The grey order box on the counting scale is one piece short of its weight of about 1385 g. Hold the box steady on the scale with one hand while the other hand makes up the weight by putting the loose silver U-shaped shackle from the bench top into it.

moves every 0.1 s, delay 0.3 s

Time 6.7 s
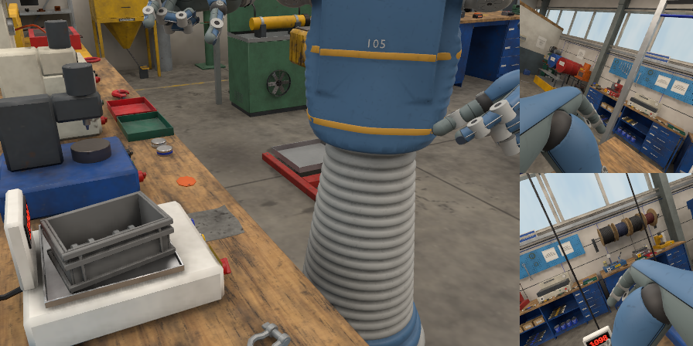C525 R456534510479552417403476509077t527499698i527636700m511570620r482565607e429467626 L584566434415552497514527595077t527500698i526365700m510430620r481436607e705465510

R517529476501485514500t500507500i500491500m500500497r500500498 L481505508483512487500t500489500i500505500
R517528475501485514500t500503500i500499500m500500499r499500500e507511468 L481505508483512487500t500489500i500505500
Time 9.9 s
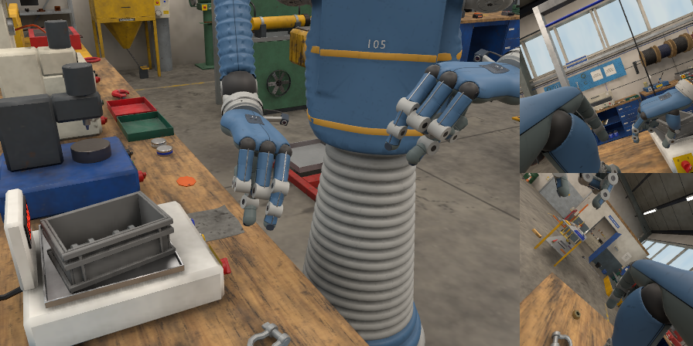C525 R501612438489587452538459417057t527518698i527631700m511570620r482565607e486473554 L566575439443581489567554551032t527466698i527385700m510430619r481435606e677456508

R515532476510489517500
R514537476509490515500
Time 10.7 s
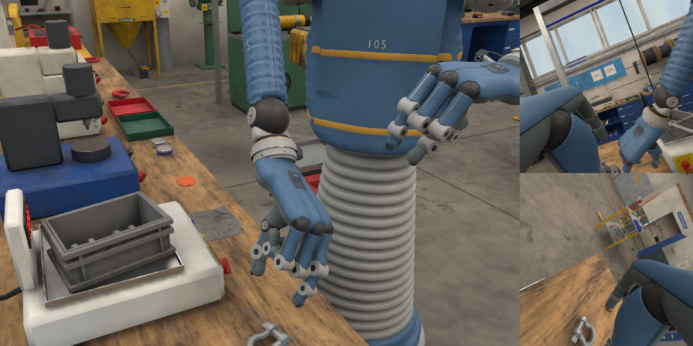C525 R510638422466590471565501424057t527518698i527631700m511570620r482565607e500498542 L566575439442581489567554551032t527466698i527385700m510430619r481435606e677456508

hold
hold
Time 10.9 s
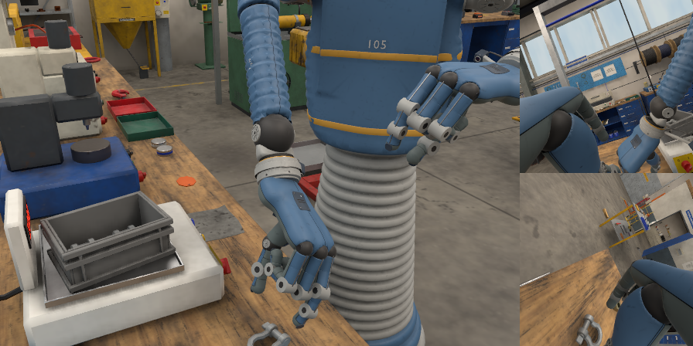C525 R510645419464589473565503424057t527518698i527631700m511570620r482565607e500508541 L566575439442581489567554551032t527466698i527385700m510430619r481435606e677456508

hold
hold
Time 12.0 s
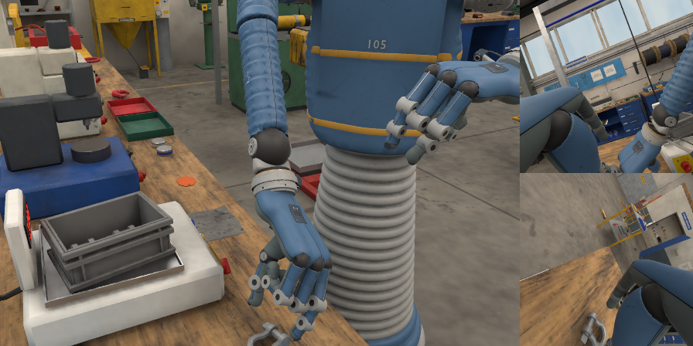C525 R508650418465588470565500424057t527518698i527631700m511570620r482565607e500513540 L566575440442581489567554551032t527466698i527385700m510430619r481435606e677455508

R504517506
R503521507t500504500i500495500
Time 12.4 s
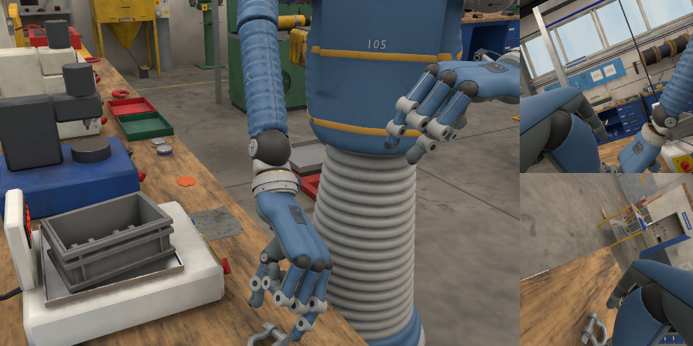C525 R509651418465589470565501424054t527520698i527629700m511570620r482565607e500514540 L566575440442581489567554551032t527466698i527385700m510430619r481435606e677455508

R502508504t500504500i500495500
Rt500504500i500495500
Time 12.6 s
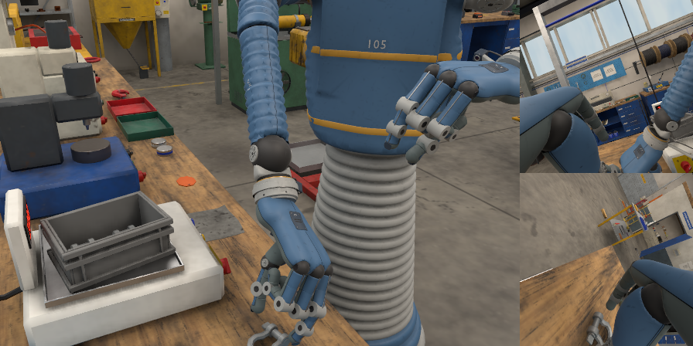C525 R509654418465589470565501424050t527522698i527626700m511570620r482565607e500517540 L566575440442581489567554551032t527466698i527385700m510430619r481435606e677455508

Rt500504500i500495500
Rt500505500i500495500
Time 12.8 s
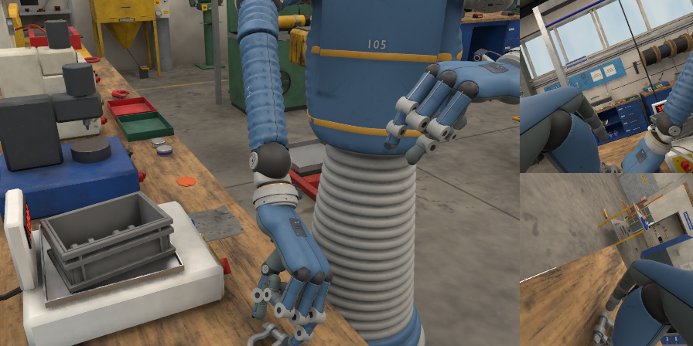C525 R509658418465589470566501425046t527525698i527623700m511570620r482565607e500521540 L566575440442581489567554551032t527466698i527385700m510430619r481435606e677455508

Rt500506500i499500500
Rt500507500 L499498502
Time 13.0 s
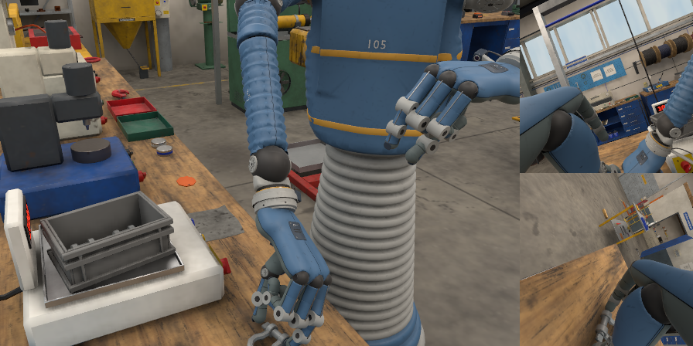C525 R509659418465589470566501425042t527527698i527620700m511570620r482565607e500522541 L566575440442581489567554551032t527466698i527385700m510430619r481435606e677455508

Rt500503500i500498500
Rt500513498i501486498m500500497r500500498
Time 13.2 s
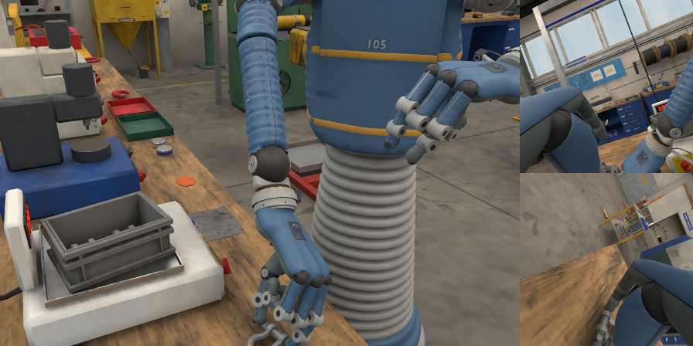C525 R509659418465588470566500425038t527530698i527618700m511570620r482565607e500522541 L566575440442581489567554551032t527466698i527385700m510430619r481435606e677455508

Rt501523495i503474495m500499495r500500495
R504497505t502533492i505466492m500499495
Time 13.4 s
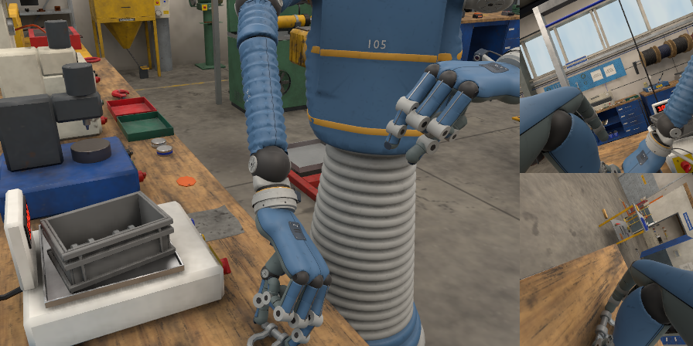C525 R509659418465588470566500425036t527533698i526619700m511570620r482565607e500522541 L566575440442581489567554551032t527466698i527385700m510430619r481435606e677455508

R504493505i505468492m500500495r500500495
R504488505t502534492i505466492m500500495r500500495
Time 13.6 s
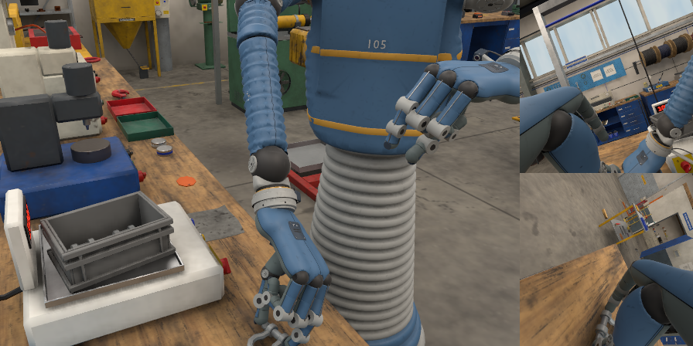C525 R509659418465588470566500425034t527534698i527618700m511570619r482565606e500522541 L566575440442581489567554551032t527466698i527385700m510430619r481435606e677455508

R504476504m500500495r500501495
R503466503t503533492m500500495r500501496
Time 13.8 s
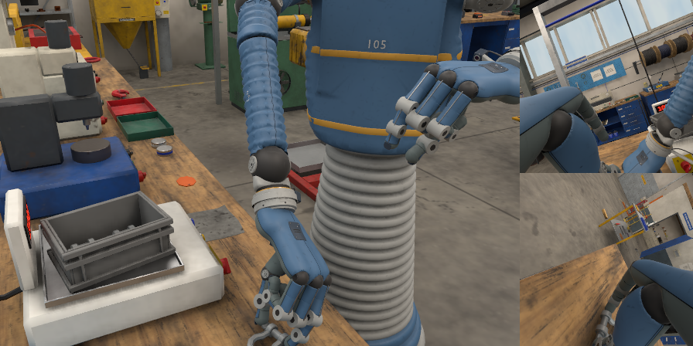C525 R509659418465588470566500425032t527535698i527616700m511569615r482565602e500522541 L566575440442581489567554551032t527466698i527385700m510430619r481435606e677455508

R504459504i505467492m500500495r500501496
R504458504m500500495r500501496
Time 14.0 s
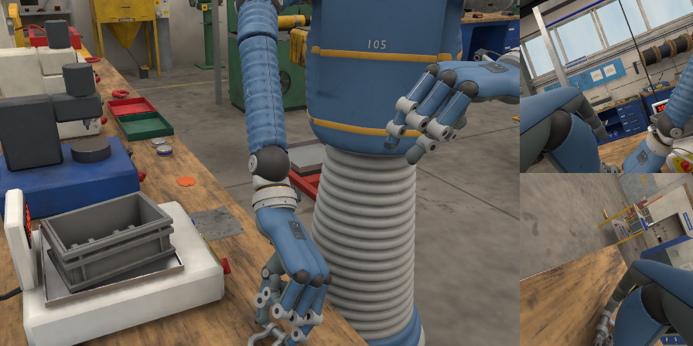C525 R509659419465589470566500425032t527535698i527616700m511570612r482565599e500521540 L566575440442581489567554551032t527466698i527385700m510430619r481435606e677455508

R504465504m500501496r500501496
R505474503
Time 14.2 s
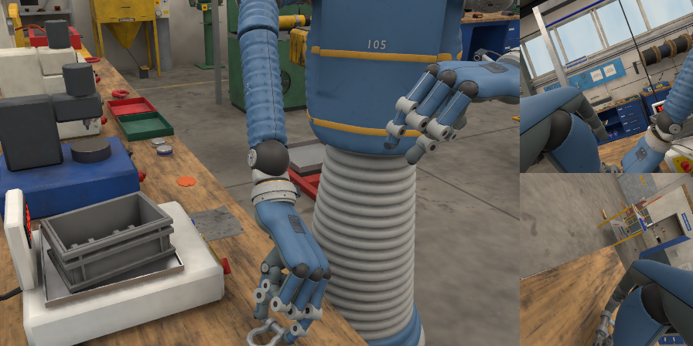C525 R508654418465588469566500425032t527535698i527616700m511570609r482566596e501516540 L566575440442581489567554551032t527466698i527385700m510430619r481435606e677455508

Rm500502498r500502498 L499498502
R503493503
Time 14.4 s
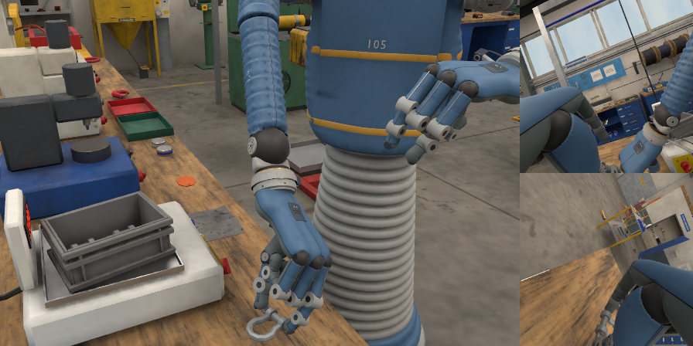C525 R508648418465588469566500425032t527535698i527616700m511570605r482566594e501510540 L566575440442581489567554551032t527466698i527385700m510430619r481435606e677455508

hold
hold
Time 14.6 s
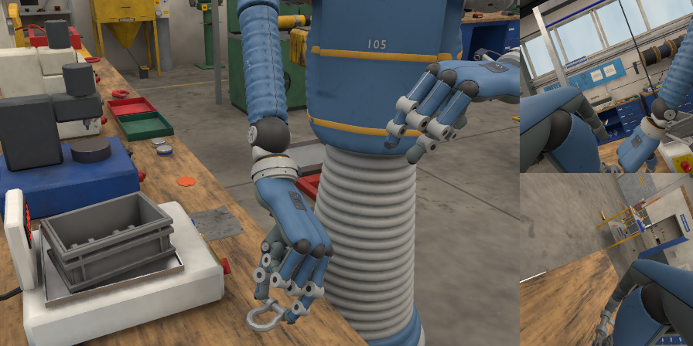C525 R509643418465588469566500425032t527535698i527616700m511571603r482567591e500505541 L566575440442581489567554551032t527466698i527385700m510430619r481435606e677455508

hold
hold
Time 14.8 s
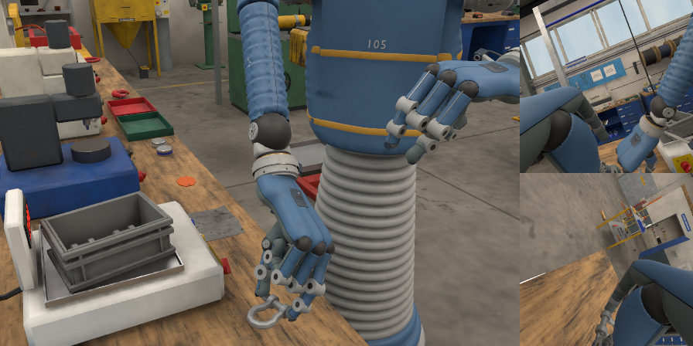C525 R509642418465588470566500425033t527535698i527616700m511572602r482568591e500505541 L566575440442581489567554551032t527466698i527385700m510430619r481435606e677455508

R503496505
R503495506
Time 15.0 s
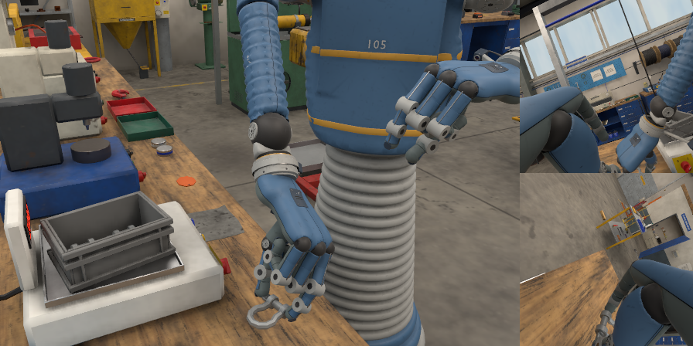C525 R509642418465589470566500425033t527535698i527616700m511572602r482569590e500505541 L566575440442581489567554551032t527466698i527385700m510430619r481435606e677455508

R504495506
hold
hold
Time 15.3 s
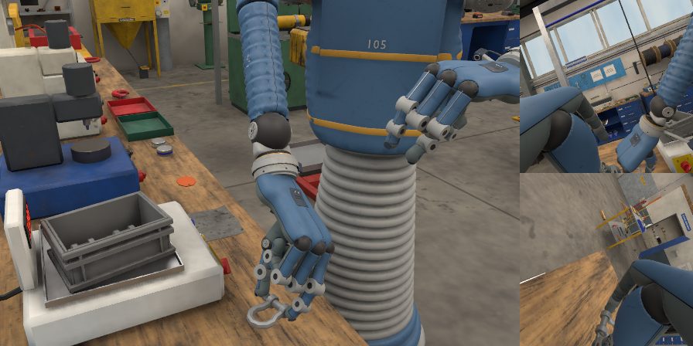C525 R509642418465588470566500425033t527535698i527616700m511572602r482569590e500505541 L566575440442581489567554551032t527466698i527385700m510430619r481435606e677455508

hold
hold
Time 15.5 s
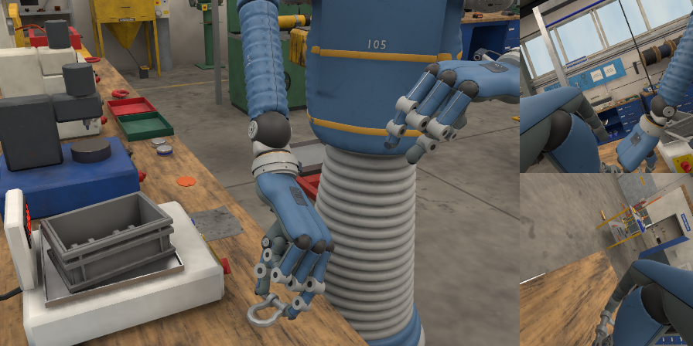C525 R509641419465588469566500425033t527535698i527616700m511572602r482569590e500503541 L566575440442581489567554551032t527466698i527385700m510430619r481435606e677455508

R499493504500501500500 L494499503
R496488505499503499500 L488499505
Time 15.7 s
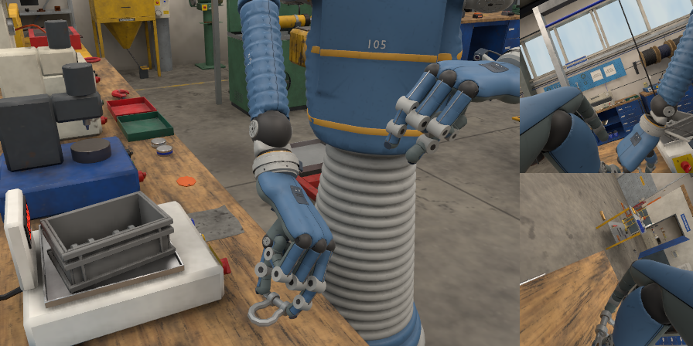C525 R509641419465588469566500425033t527535698i527616700m511572602r482569590e501503541 L566575440442581489567554551032t527466698i527385700m510430619r481435606e677455508

R488477507499507498500 L475500507
R481468509499510496500 L464501509
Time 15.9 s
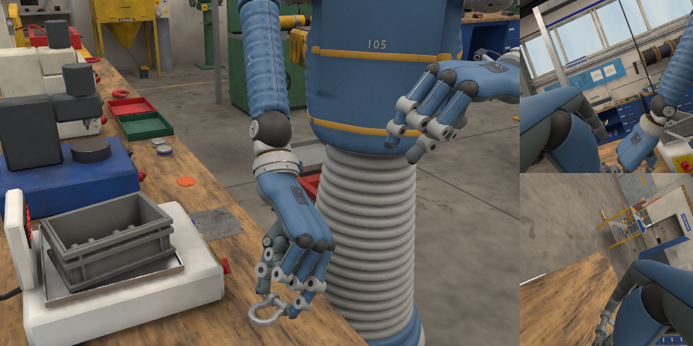C525 R509641419465589470566500425033t527535698i527616700m511572602r482569590e501503541 L566575440442581489567554551032t527466698i527385700m510430619r481435606e677455508

R470457512499514495500 L450502512
R463450514499516494500 L439503514
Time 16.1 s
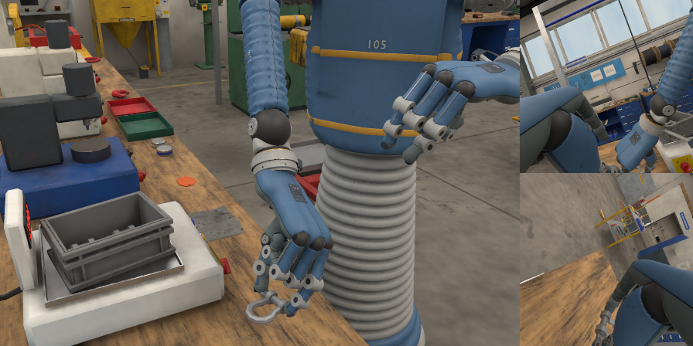C525 R508639419465589470564500423033t527535698i527616700m511572602r482569590e501502541 L564575440442581489567554551032t527466698i527385700m510430619r481435606e676455508

R456448516500518494500 L432503515
R452449516500519494500 L430504516
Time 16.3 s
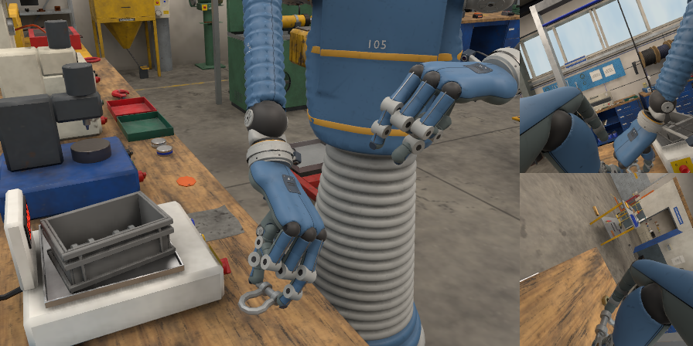C525 R504634421465589471559497420033t527535698i527616700m511572602r482569590e503496541 L558575441442581490567554551032t527466698i527385700m510430619r481435606e672456507

R448452517500520494500 L430503516
R446456518500520494500 L430504516
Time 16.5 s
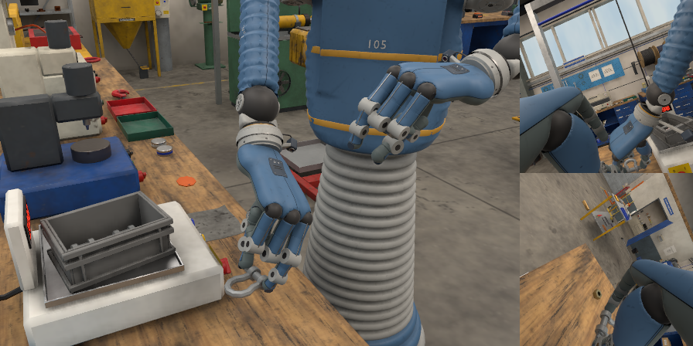C525 R498626423466590473552494415033t527535698i527616700m511572602r482569590e504489543 L548576443442581490567554551032t527466698i527385700m510430619r481435606e665456506

R442459519500520494500 L430504516
R439464520500519494500 L430504515
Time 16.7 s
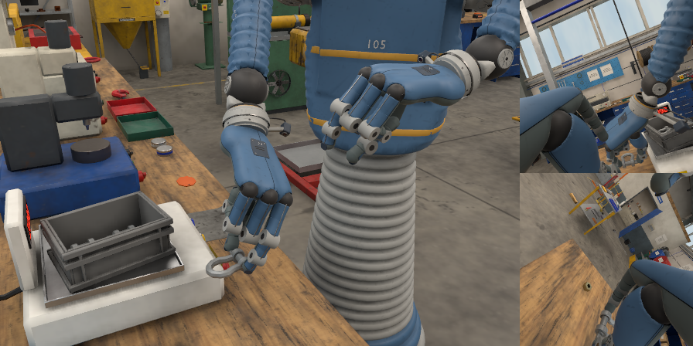C525 R490618425467591476542491410033t527535698i527616700m511572602r482569590e503481545 L536577445443581490567554551032t527466698i527385700m510430620r481435606e656457506

R437468521499519494500 L429505516
R434473521499519494500 L430505515
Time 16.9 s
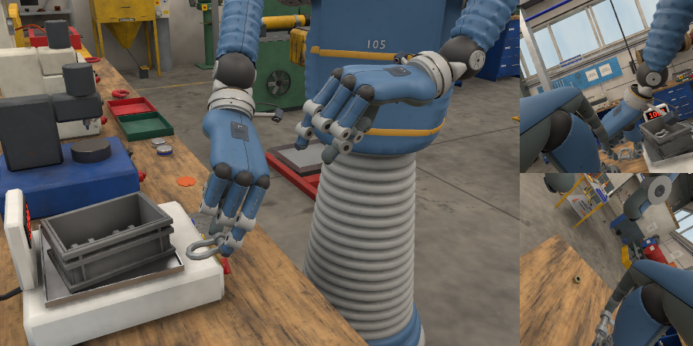C525 R481612428468592479531489406033t527535698i527616700m511572602r482569590e502474548 L525578447443581490567553551032t527466698i527385700m510430620r481435606e647458507

R434478522499520494500 L430507515
R433482522499520494500 L432509515
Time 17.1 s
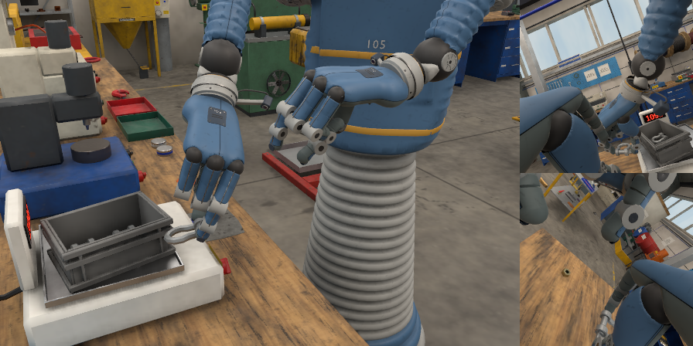C525 R471606431470594482520488403033t527535698i527616700m511572602r482569590e499469551 L513579450443582490568553551032t527466698i527385700m510430620r481435606e637460508

R433486522499520494500 L432511514
R433489522499519494500 L434513514
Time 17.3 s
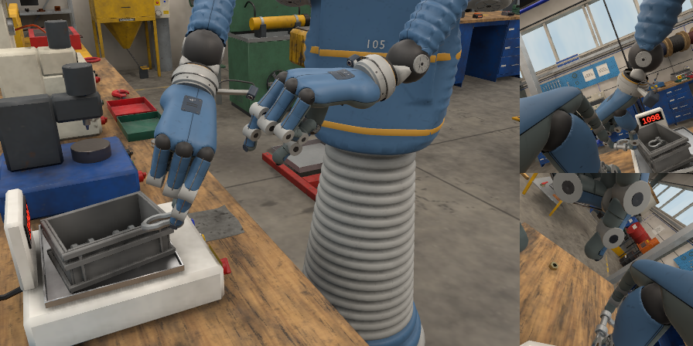C525 R460602435472595484509486401033t527535698i527616700m511572602r482569590e495466554 L501581452443582491568553551032t527466698i527385700m510430620r481435606e628463509

R432493522499519494500 L435516513e451548508
R434496522499519495500 L436520513e462559500
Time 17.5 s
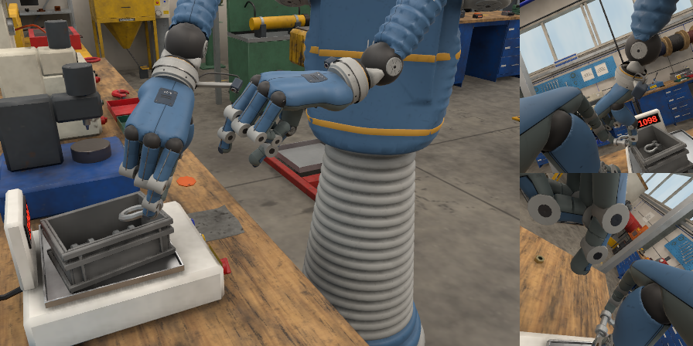C525 R449600438474596487497486401033t527535698i527616700m511572602r482569590e491464556 L490583454443582491568553551032t527466698i527385700m510430620r481435606e619467511

R440497520499517496500 L439526511e468569496
R450497517499515496500 L444532509e472578495
